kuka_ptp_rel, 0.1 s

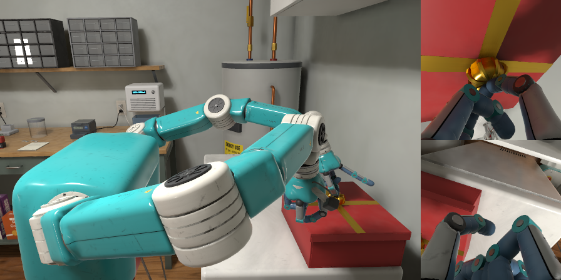R joints 109 57 -82 91 110 -82 -94, 513 -163 178, 14 14 -98, -87 49 -5, 0, tips 0 -3 114, 10 0 60, 0 3 65, -10 0 60. L joints 118 19 -116 40 -45 59 98, 670 30 142, 37 -20 -91, 46 89 -1, 0, tips 0 3 118, -17 0 79, 0 -5 118, -93 0 112. Torso joints 346. Base. Camera 317 -703 529, -1 96 -29, 100 1 -2

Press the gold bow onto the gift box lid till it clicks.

R: PTP_REL {A1 0.04, A2 0.07, A3 0.02, A4 0.16, A5 0.00, A6 0.01, A7 0.10}
R: GRIP(0.5)
R: SET_ring({ring_x 1.0, ring_y 0.0, ring_z -0.5})
L: PTP_REL {A1 0.39, A2 0.21, A3 0.05, A4 0.33, A5 0.01, A6 0.16, A7 0.17}
L: SET_thumb({thumb_x 0.0, thumb_y 1.2, thumb_z 0.5})
